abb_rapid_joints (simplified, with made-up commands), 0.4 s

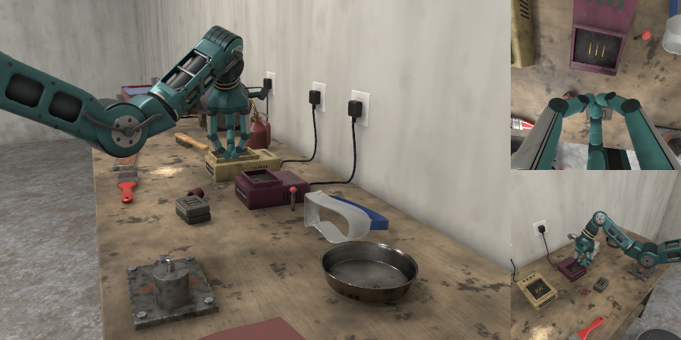R joints -22 52 73 29 -94 141, 599 267 132, 3 1 -100, -34 -94 -2, 3, tips 0 -10 153, 8 5 153, -8 5 153. Torso joints 685. Camera 323 -667 393, 32 90 -30, 94 -34 -1
MoveAbsJ [-21.9,52.4,72.9,28.9,-93.6,141.3], v10, fine, tool0;
g_MoveTo 2.5;
Set_thumb [0.0,-10.3,152.6];
Set_index [8.0,4.6,152.7];
Set_middle [-7.9,4.6,152.9];
Set_torso [684.6];

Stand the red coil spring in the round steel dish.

MoveAbsJ [-22.7,50.7,75.9,31.2,-95.5,134.5], v30, fine, tool0;
g_MoveTo 28.7;
Set_thumb [0.0,-25.2,151.8];
Set_index [22.1,12.7,152.2];
Set_middle [-21.8,12.5,152.3];
